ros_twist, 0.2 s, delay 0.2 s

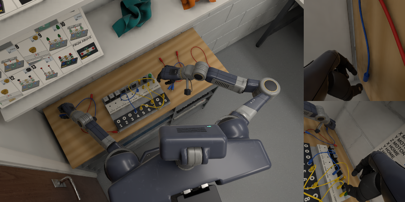R 458 -80 261, 12 21 -97, 49 84 24, 12, tips 15 28 124, 15 66 125, 6 44 75, -10 40 66, -22 39 59. L 527 513 37, 6 79 -61, -100 8 0, 11, tips 15 -28 124, 15 -65 125, 6 -43 75, -10 -40 66, -22 -39 59. Base. Camera -8 133 1444, 31 -10 -95, -30 -96 1

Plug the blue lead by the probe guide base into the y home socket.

right_twist: {linear: {x: 0.000, y: 0.000, z: 0.000}, angular: {x: 0.00, y: 0.00, z: 0.00}}
right_gripper: {position: 0.012}
right_thumb: {thumb_x: 0.000, thumb_y: 0.000, thumb_z: 0.000}
right_index: {index_x: 0.000, index_y: 0.000, index_z: 0.000}
right_middle: {middle_x: 0.000, middle_y: 0.000, middle_z: 0.000}
right_ring: {ring_x: 0.000, ring_y: 0.000, ring_z: 0.000}
right_little: {little_x: 0.000, little_y: 0.000, little_z: 0.000}
left_twist: {linear: {x: -0.001, y: 0.000, z: -0.044}, angular: {x: -0.01, y: -0.02, z: 0.02}}
left_gripper: {position: 0.012}
left_thumb: {thumb_x: 0.000, thumb_y: 0.000, thumb_z: 0.000}
left_index: {index_x: 0.000, index_y: 0.000, index_z: 0.000}
left_middle: {middle_x: 0.000, middle_y: 0.000, middle_z: 0.000}
left_ring: {ring_x: 0.000, ring_y: 0.000, ring_z: 0.000}
left_little: {little_x: 0.000, little_y: 0.000, little_z: 0.000}
cmd_vel: {linear: {x: 0.000, y: 0.000}, angular: {z: 0.00}}
